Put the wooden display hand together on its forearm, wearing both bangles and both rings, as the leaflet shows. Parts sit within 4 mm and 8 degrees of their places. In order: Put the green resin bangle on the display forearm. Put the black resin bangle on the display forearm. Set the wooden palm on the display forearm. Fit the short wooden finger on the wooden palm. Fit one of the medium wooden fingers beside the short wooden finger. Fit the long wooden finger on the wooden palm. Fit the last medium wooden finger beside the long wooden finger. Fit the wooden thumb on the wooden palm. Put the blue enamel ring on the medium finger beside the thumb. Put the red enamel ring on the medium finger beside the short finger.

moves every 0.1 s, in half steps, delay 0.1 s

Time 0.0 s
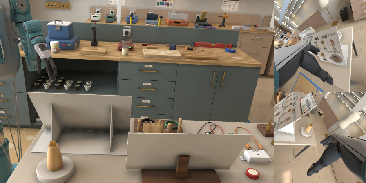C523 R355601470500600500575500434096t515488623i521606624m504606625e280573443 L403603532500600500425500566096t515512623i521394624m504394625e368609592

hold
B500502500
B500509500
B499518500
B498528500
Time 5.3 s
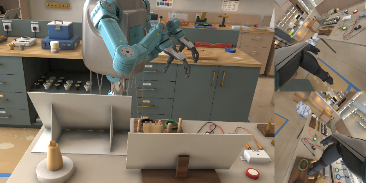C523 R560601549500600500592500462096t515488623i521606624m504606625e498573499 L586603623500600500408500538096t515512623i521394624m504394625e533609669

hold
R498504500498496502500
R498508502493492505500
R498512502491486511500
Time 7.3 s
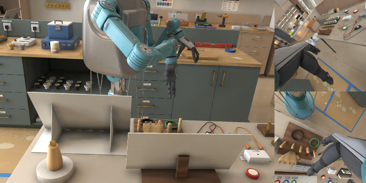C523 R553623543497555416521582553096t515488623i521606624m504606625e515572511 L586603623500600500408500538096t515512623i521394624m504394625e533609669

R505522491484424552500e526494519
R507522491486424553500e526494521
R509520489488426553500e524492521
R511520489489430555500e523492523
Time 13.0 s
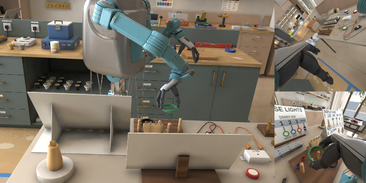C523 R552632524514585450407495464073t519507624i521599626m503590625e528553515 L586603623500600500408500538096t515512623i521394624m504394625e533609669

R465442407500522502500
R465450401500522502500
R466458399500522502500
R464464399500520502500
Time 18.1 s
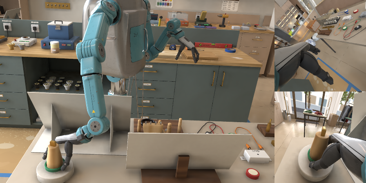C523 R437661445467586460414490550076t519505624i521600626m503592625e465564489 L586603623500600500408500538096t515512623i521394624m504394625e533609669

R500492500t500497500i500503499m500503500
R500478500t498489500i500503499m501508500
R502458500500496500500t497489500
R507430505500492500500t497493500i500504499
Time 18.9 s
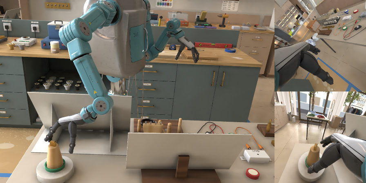C523 R445637448471586457410491542094t516493624i521604625m504600625e449544486 L586603623500600500408500538096t515512623i521394624m504394625e533609669

R590440519498486500500i500497501
R603456516498486500500i500499500
R609466515500486500500
R613476512500486500500
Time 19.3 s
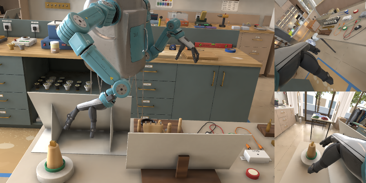C523 R465627452477586454406491532091t516493624i521598627m504600625e452543485 L586603623500600500408500538096t515512623i521394624m504394625e533609669

R613484512500488500500e574512489
R613492513500488498500e580510491
R613494515500488498500
R612500521500488500500
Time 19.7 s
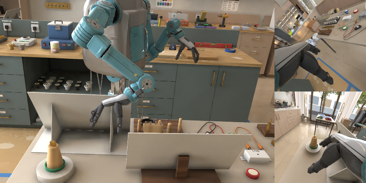C523 R489624455482586452403492523090t516493624i521596627m504600625e468545484 L586603623500600500408500538096t515512623i521394624m504394625e533609669

R610504527498490500500
R606510537498490498500
R601514546500490498500
R594518559500492500500e586518524
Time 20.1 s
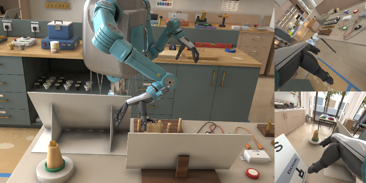C523 R509625461485586450402493517090t516493624i521596627m504600625e481549485 L586603623500600500408500538096t515512623i521394624m504394625e533609669

R586520571500492500500e587510531
R573522583500492498500e575512531
R559526594500492498500e564520534
R542530600500494500500e558520535
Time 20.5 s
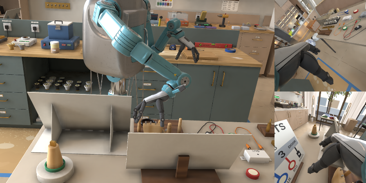C523 R527631479489586449401493511090t516493624i521596627m504600625e502553493 L586603623500600500408500538096t515512623i521394624m504394625e533609669

R532530605500494500500e558516539
R519532607500494498500e548520538
R511532610e540528539
R503534609500496500500
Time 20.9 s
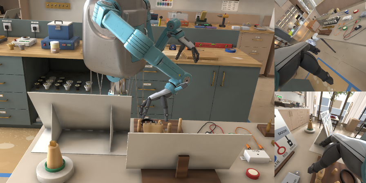C523 R532637501491585449400494507090t516493624i521596627m504600625e513558501 L586603623500600500408500538096t515512623i521394624m504394625e533609669

R499534609500496500500
R493536608502496500500
R487538605502496500500
R484544599
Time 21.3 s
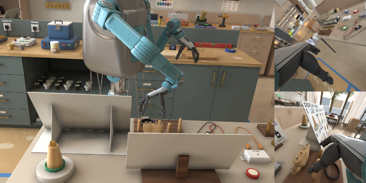C523 R531645524493585448400493503090t516493624i521596627m504600625e519567512 L586603623500600500408500538096t515512623i521394624m504394625e533609669

R485548589
R488544563
R494536537
R496522514
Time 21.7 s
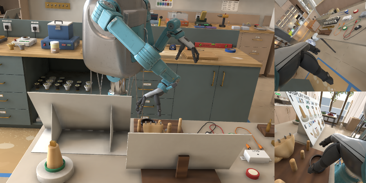C523 R528654538492585448400493503090t516493624i521596627m504600625e521575522 L586603623500600500408500538096t515512623i521394624m504394625e533609669

R500508504
hold
hold
R504512498500500498500t499501500i500503498m500499500
R506526499t499506501i500505499
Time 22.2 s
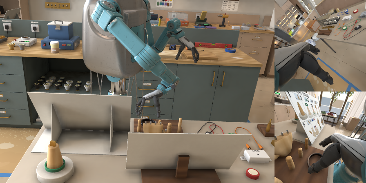C523 R528655539493585449400494503090t516493624i521596627m504600625e521576523 L586603623500600500408500538096t515512623i521394624m504394625e533609669

R504538500t499501500i500506498e505514523
R502538500t500502500
R500534500t500498500
R500526502
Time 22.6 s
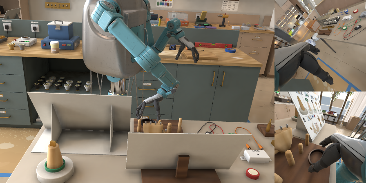C523 R529661538493585448400494503088t515496624i521598626m504599625e522579526 L586603623500600500408500538096t515512623i521394624m504394625e533609669

R500516500
hold
hold
hold
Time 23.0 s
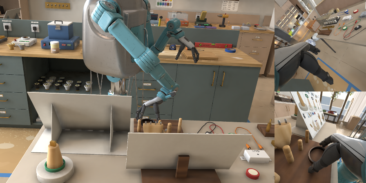C523 R529665539493586449400494503089t515494625i521598627m504599625e522581529 L586603623500600500408500538096t515512623i521394624m504394625e533609669

Rt501503500m500492500
Rt501505500
Rt501506500m500492500
Rt501508501m500492500
Rt501509500m500493500
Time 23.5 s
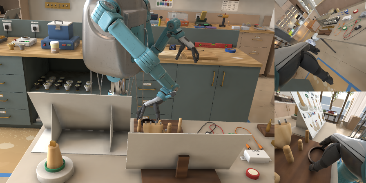C523 R529665538493586449400494503077t516501625i521598627m504589625e522581529 L586603623500600500408500538096t515512623i521394624m504394625e533609669

Rt501508500m500493500
Rt501509499m501492499
Rt501512499
Rt501515499
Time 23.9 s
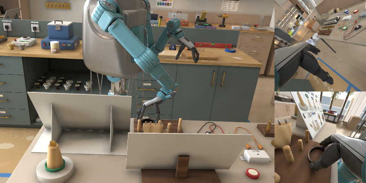C523 R529665538493586449400494503074t518504624i521598627m504588625e522581529 L586603623500600500408500538096t515512623i521394624m504394625e533609669

Rt500515499m500492499
Rt500514500
Rt499512500m500490499
hold
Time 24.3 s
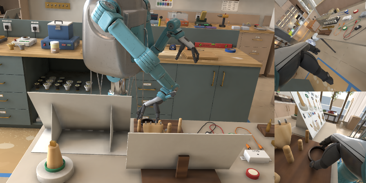C523 R529665538493586449400494503072t519507624i521598627m504590625e522581529 L586603623500600500408500538096t515512623i521394624m504394625e533609669

R500490500
R500470498500502500500
R499446490500504500500
R499424476500508500500
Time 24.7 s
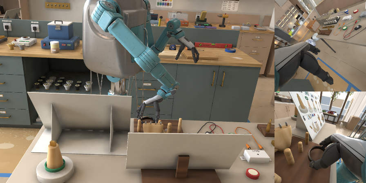C523 R529659538493586449400494504072t519507624i521598627m503590625e522578524 L586603623500600500408500538096t515512623i521394624m504394625e533609669

R501416456500510500500e494442435
R504418434500510502500e496428435
R507428420500510502500e489428438
R509440410500508502500e479440443
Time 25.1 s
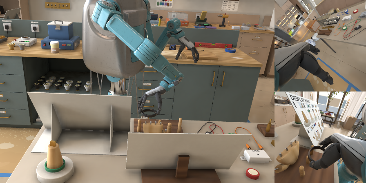C523 R530642525489586449401494511072t519507624i521598627m503590625e520564511 L586603623500600500408500538096t515512623i521394624m504394625e533609669

R510450402500508502500
R510456398
R508462396498506500500
R505468394498506500500
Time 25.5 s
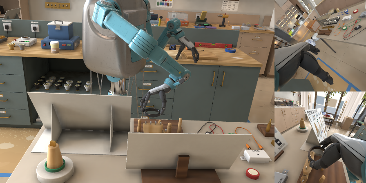C523 R532633505487586450401494516072t519507624i521598627m503590625e513555501 L586603623500600500408500538096t515512623i521394624m504394625e533609669

R495472393500506500500
R486474394500504500500
R476478396498506500500e463474471
R464482399498506500500e463476473
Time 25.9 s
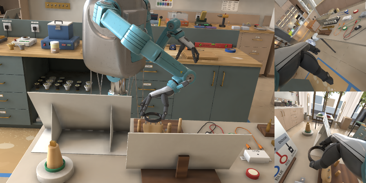C523 R529627482484586451402494520072t519507624i521598627m503590625e506550494 L586603623500600500408500538096t515512623i521394624m504394625e533609669

R449486405498508500500
R436488414500508500500
R423492422500510500500
R415494434500510500500
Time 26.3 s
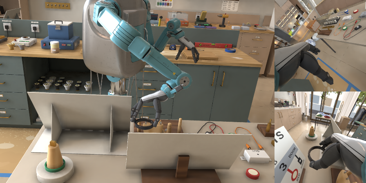C523 R516625464481586452404494526072t519507624i521598627m503590625e494546488 L586603623500600500408500538096t515512623i521394624m504394625e533609669

R408496443498510500500
R403498452498512500500
R398500460498514500500
R395500465500514500500
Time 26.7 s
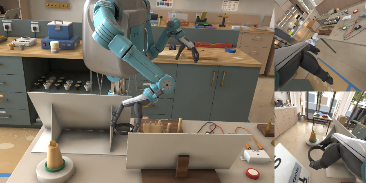C523 R496624453478586453406494535072t519507624i521598627m503590625e478544484 L586603623500600500408500538096t515512623i521394624m504394625e533609669

R395502471500514502500
R394502475500514502500
R394504479500512500500
R391504483500512500500
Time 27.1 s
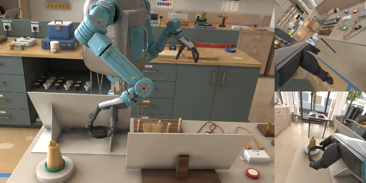C523 R476625448473585455410494543072t519507624i521598627m503590625e466543483 L586603623500600500408500538096t515512623i521394624m504394625e533609669

R391506485500512500500
R391506489500512500500
R394508491500510500500
R400510494
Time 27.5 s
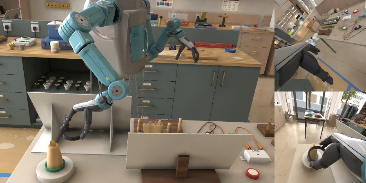C523 R450626445469586458414494551072t519507624i521598626m503590625e448541486 L586603623500600500408500538096t515512623i521394624m504394625e533609669

R416512496
R438512499
R464510498
hold
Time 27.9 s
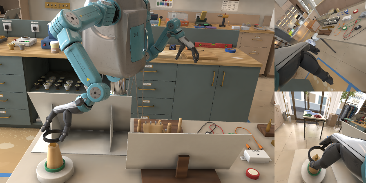C523 R437629444469586458414494551072t519507624i521598626m503590625e442540488 L586603623500600500408500538096t515512623i521394624m504394625e533609669

hold
hold
R500516498502502500500
R500536498504502500500
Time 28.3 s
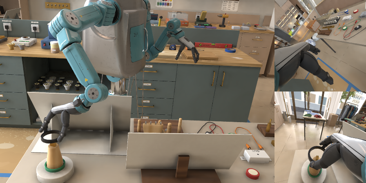C523 R436630444469586459415494552073t519507624i521598626m503590625e443540488 L586603623500600500408500538096t515512623i521394624m504394625e533609669

R502560498506500501500
R502574498506500499500
R500580498
R500574500e548556502
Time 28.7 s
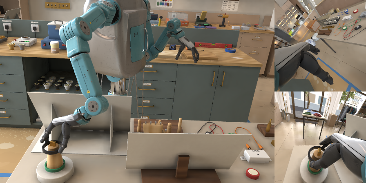C523 R436645444469587462415492552073t519507624i521598626m503590625e455548485 L586603623500600500408500538096t515512623i521394624m504394625e533609669

R500562502
R500550502
R500538500
R500526500
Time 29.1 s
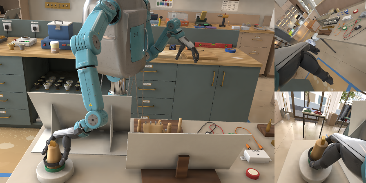C523 R436656444469587462415492552073t519507624i521598626m503590625e462558487 L586603623500600500408500538096t515512623i521394624m504394625e533609669

R500514500
hold
hold
Ri500501500
Rt499508500i500502499m501491499
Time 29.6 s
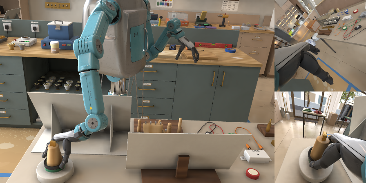C523 R436658444469587462415492552073t519507624i521598626m504590625e463560487 L586603623500600500408500538096t515512623i521394624m504394625e533609669

Rt498499502i501504499m501498501
Rt498493501i503506498m502507500
Rt497483499i503505499m502512500
Ri502503499m502515499
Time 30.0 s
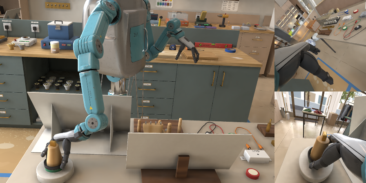C523 R436658444469587462415492552087t516498625i523603625m505597626e463560487 L586603623500600500408500538096t515512623i521394624m504394625e533609669

Rt499490498
hold
Rm500501500
R500498500t500503501i500495501m500496500
R500482500t500509501i500489501m500490500
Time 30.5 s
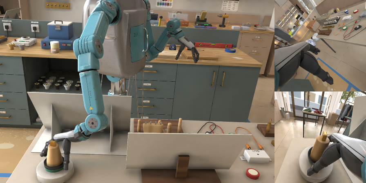C523 R436658444469587462415492552096t515488623i524606624m507607625e463560487 L586603623500600500408500538096t515512623i521394624m504394625e533609669

R502460500500502500500t500514501i500486501m500487500
R504436500500510500500t500513500i500488500m500487500
R512416499500516500500t500511500i500489500m500487501
R524404499500520500500t500512500i500489500m500488500
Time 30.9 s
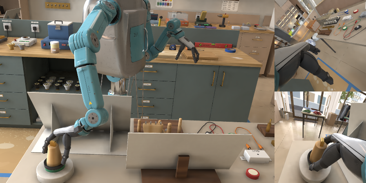C523 R437648444467587463417492555072t515503624i524589626m507591625e456550485 L586603623500600500408500538096t515512623i521394624m504394625e533609669

R538402499500522500500t500513500i500489500m500488500
R555408498500522500500t500504500i500499500m500499500
R571416498502520502500t500508499i500498499m500497499
R585430500502520502500t500501500i500497500m500496500
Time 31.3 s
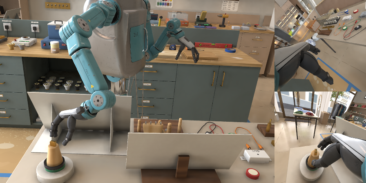C523 R444630444463587468425493566050t515515625i524579626m506580625e452544485 L586603623500600500408500538096t515512623i521394624m504394625e533609669

R595442501500520500500t500501500i500497500m500497500
R602456504500520500500t500506500i500494500m500495500e568502490
R608466509500520500500t500502500i500499500m500499500
R611474513500518502500t500507499i500497499m500496499
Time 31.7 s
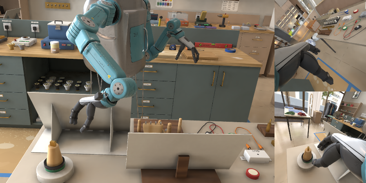C523 R463618445459587474435492576044t515518624i524576625m506577625e460543484 L586603623500600500408500538096t515512623i521394624m504394625e533609669

R608482521500518502500t500497500i500502500m500501500
R607490529500518500500
R604496537500518500500
R601502544500520500500
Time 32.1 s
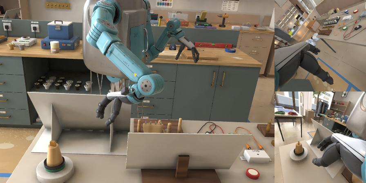C523 R488613450455587480447492585043t515518624i524576625m506576625e483547485 L586603623500600500408500538096t515512623i521394624m504394625e533609668

R597508552500520500500e578512525
R589510561500520500500e568508524
R584512568500520500500e554508523
R578516576500520498500e538512517
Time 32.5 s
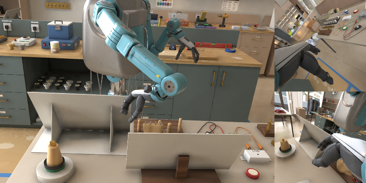C523 R508614462452587487460492591044t515517624i524576625m506576625e497550490 L586603623500600500408500538096t515512623i521394624m504394625e533609669

R571518579500522498500e527512513
R564518584502522500500e521510513
R560520590502520500500
R556520591500520498500
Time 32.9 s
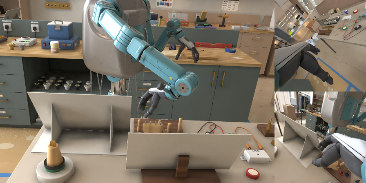C523 R521618477451587493473492596044t515517624i524576625m506576625e502551492 L586603623500600500408500538096t515512623i521394624m504394625e533609669

R549522594500520498500
R543522596500520498500
R541522598500518500500e503508506
R537522595502514500500e511508509
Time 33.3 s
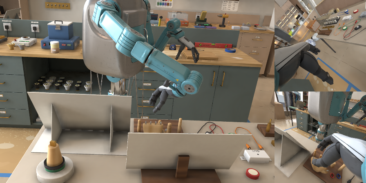C523 R533623500451587500488493599044t515517624i524576625m506576625e503554494 L586603623500600500408500538096t515512623i521394624m504394625e533609668

R532522588502508498500e513510510
R522518569e509510509
R514512548500502498500
R507506525
